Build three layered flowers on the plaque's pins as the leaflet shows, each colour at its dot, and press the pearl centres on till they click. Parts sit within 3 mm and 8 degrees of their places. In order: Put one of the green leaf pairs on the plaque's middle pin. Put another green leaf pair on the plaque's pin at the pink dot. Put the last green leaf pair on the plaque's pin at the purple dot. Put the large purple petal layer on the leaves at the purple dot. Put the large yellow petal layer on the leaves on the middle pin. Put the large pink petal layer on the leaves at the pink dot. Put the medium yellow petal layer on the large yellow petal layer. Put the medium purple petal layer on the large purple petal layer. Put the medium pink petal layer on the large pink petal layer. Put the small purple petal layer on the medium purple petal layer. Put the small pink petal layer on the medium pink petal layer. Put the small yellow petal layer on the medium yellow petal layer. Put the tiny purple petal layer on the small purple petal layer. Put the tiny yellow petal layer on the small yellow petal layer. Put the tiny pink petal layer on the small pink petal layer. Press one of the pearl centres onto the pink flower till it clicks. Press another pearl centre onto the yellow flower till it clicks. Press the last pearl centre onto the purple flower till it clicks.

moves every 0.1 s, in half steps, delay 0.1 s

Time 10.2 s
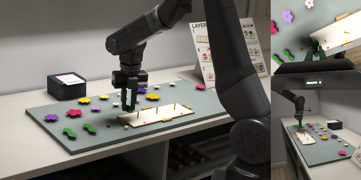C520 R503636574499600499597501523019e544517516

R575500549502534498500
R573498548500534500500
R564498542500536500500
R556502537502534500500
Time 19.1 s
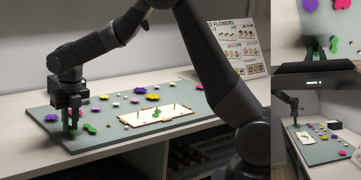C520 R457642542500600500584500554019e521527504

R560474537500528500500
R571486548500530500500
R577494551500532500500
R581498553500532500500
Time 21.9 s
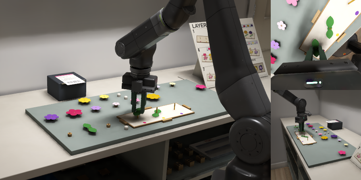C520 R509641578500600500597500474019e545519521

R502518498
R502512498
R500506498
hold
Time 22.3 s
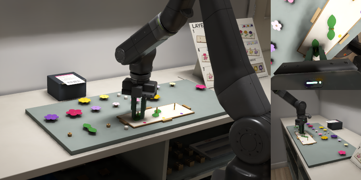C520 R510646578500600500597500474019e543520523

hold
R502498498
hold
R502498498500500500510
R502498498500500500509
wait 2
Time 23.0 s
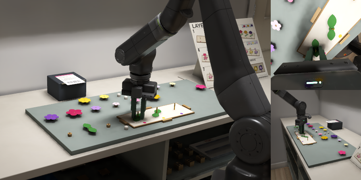C520 R509646578500600500597500474019e543520523

hold
hold
R500496498500500500504
R500486498
R500474498
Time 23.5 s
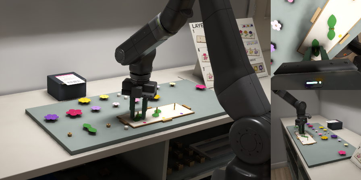C520 R509645578500600499597500474028e543520523

R493460493500490500500
R483452486500478500500
R465466473500470500500
R451484464500466500500
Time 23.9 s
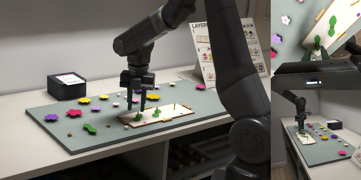C520 R506637576500600500599500485032e545518519

R440496457500464500500
R435500452500464502500
R433500450500466502500
R431498452500466500500
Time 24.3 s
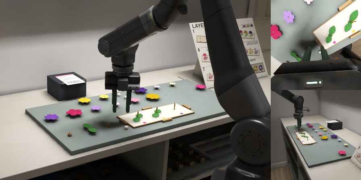C520 R493636567500600500599500512032e541518515

R431498452500464500500
R433498452500464500500
R442502457500466502500
R451504464500466502500
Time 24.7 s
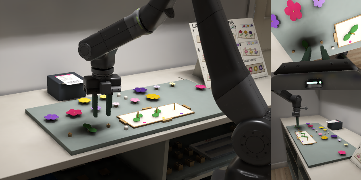C520 R478636557501600500593499538032e534520510

R465508473500470500500
R478512482500476500500
R489510493498486500500
R498506496498494502500
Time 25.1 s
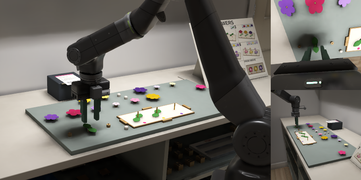C520 R471639552500600500583499556032e529522508

hold
hold
hold
R500512500
R500524500
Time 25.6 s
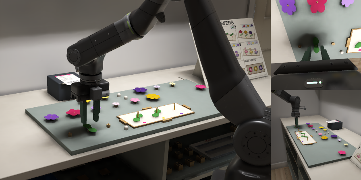C520 R471639551500600500582501557032e529522508

R502526500
R502518500
R502510500
R502506498
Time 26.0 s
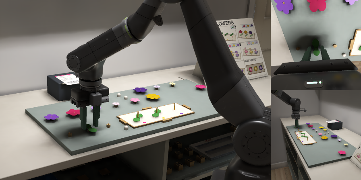C520 R471644552500600500582501557032e526524509

hold
hold
R502498500500500500484
hold
hold
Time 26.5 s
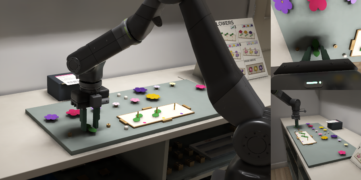C520 R471645552500600500582501557032e526525510

hold
hold
hold
hold
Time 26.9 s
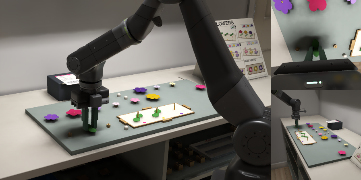C520 R471645552500600499582501557019e526525510

hold
R500490498
R502480500
R512470505502506500500
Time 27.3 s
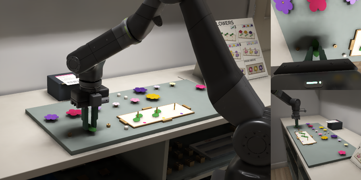C520 R471644552500600500582500557019e526524509

R523464514500514500500
R543466528500520500500
R560474541500524500500
R573484548500524500500
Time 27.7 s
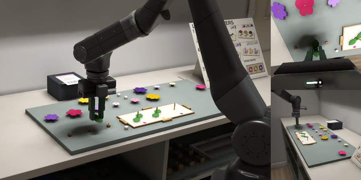C520 R477637556500600500588500547019e532521509

R581494553500524498500
R583500555500524498500
R581500555502524500500
R583498555502524500500
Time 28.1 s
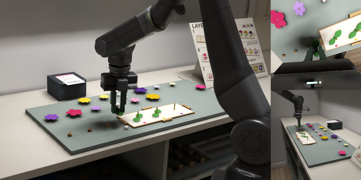C520 R494636568500600499595500530019e540518514

R583498553500524500500
R583498553500524500500
R581498555502524498500
R581498555502524498500
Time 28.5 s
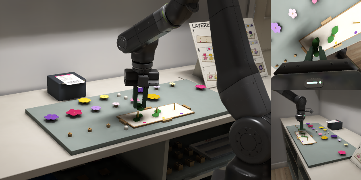C520 R513636580499600500599501512019e547517520

R581500553500524500500
R583498553500524500500
R581498553502524500500
R573500548502524498500
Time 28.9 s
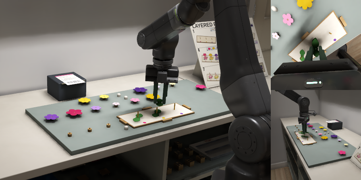C520 R530636593499600500600500494019e554517526

R562502538500524498500
R543504528500520500500
R528504516500516500500
R513504507502510500500
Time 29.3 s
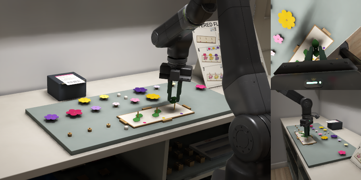C520 R542637601500600500597500477019e559519532

R504502502502504500500
hold
hold
R500504498
R500508500
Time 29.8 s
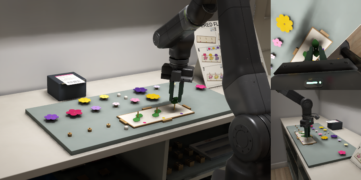C520 R543638602500600500597500474019e559519533

R500510500
R502512498
R502518496
R500524498
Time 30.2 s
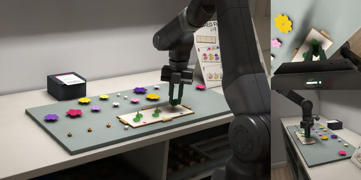C520 R543640602500600500597500474019e558520534

R500522498
R500518498
R500512498500500500500
hold
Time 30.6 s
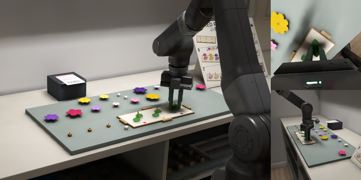C520 R543645602500600500597500474019e557522537

hold
hold
R502500498500500500510
R502500498500500500508
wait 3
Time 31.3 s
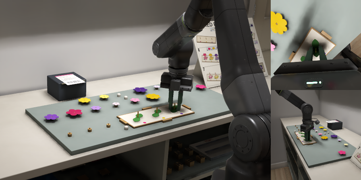C520 R543646602500600500597500474022e557522537

hold
R500492498500500500539
R500480498
R496464504500494500500
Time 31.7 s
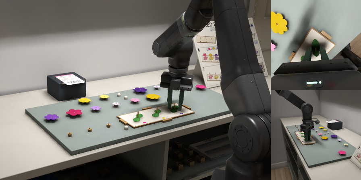C520 R543645602500600500597500474027e557522537

R491454513500484500500
R480460528500474500500
R466476547500468500500
R456490564500466500500
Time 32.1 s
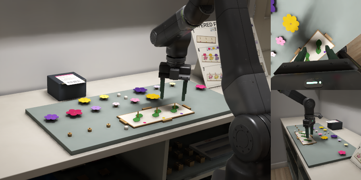C520 R540637607500600500599500488066e558521535

R450498573500464500500
R449500577502464500500
R447498577502466502500
R447498577500466502500
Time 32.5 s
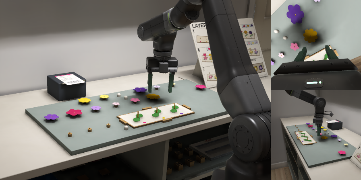C520 R529636623500600500599500515066e551529545

R449498577500464500500
R450500573502464500500
R456504562502466500500
R466506547500468500500
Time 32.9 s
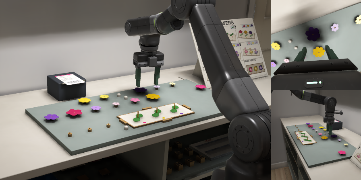C520 R517637640500600500591500541066e544542556

R479510532500472502500
R490510517502480502500
R497506506
R500504500
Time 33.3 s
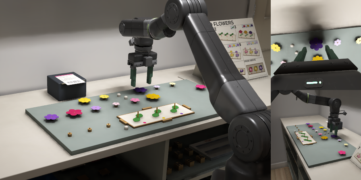C520 R513639646500600500582500557066e540551562

R502500500500500500500
hold
hold
hold
R500510502
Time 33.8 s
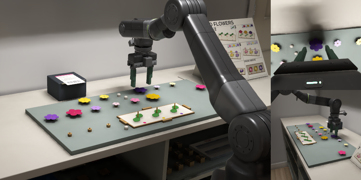C520 R513639646500600500582500557066e540552563

R500524504
R500526502
R502518500
R502510498
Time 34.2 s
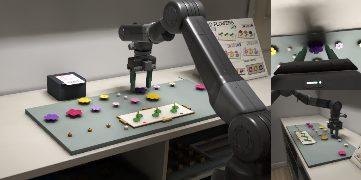C520 R513644647500600500582500557066e540554564

R502504498
R500500498
R500498498500500500483
hold
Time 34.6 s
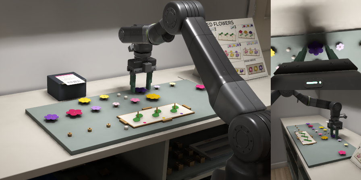C520 R513646647500600500582500557066e539555564

hold
R502498498
hold
hold
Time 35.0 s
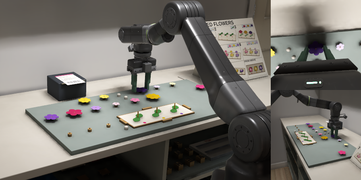C520 R513645647500600500582500557052e539555564

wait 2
R502490498
R502480496
R507468487
R516462474
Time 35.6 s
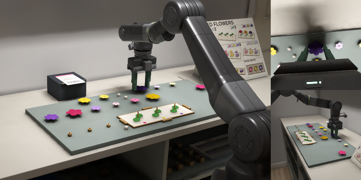C520 R513643647500600500582500557052e540554564

R528464455
R541472440
R550484427
R553494419500500500500
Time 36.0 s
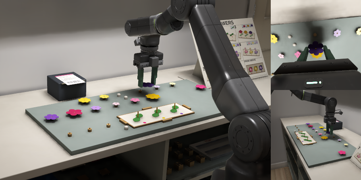C520 R520636637500600500582500557052e544543557

R553498417
R553498417
R555498417
R555498419
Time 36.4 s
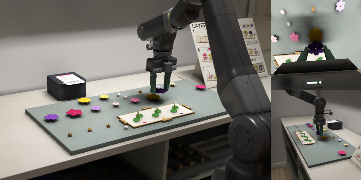C520 R531636619500600500582500557052e551529545

R548498427
R540502438
R530504455
R517504470
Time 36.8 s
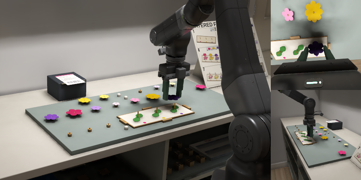C520 R541637605500600500582500557052e558521535

R507504485
R503502492
hold
hold
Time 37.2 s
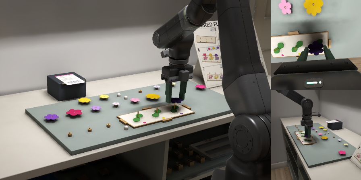C520 R543638602500600500582500557052e559519533

R500500500
hold
hold
hold
R502502496
